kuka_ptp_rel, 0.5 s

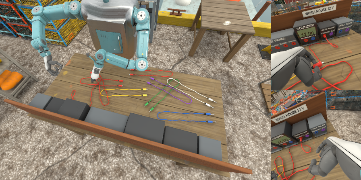R joints 61 82 -68 115 90 -43 83, 453 -284 983, -1 82 -57, 74 -38 -56, 14, tips 17 26 106, 17 68 107, 6 43 74. L joints 52 14 -70 113 25 -89 101, 406 -64 914, -13 -47 -87, -96 -16 23, 1, tips 18 -35 106, 19 -56 108, 6 -45 63. Torso joints 328. Base. Camera 863 424 1672, -49 -16 -86, -26 96 -3

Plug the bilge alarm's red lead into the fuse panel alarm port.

R: PTP_REL {A1 0.02, A2 0.05, A3 0.01, A4 0.04, A5 0.03, A6 -0.01, A7 -0.01}
L: PTP_REL {A1 -4.04, A2 7.56, A3 12.67, A4 -0.04, A5 2.08, A6 -10.55, A7 18.87}
L: GRIP(0.0)
L: SET_thumb({thumb_x -0.1, thumb_y 1.8, thumb_z 1.0})
L: SET_index({index_x -0.5, index_y -0.8, index_z 1.9})
L: SET_middle({middle_x 0.0, middle_y 0.1, middle_z -1.0})
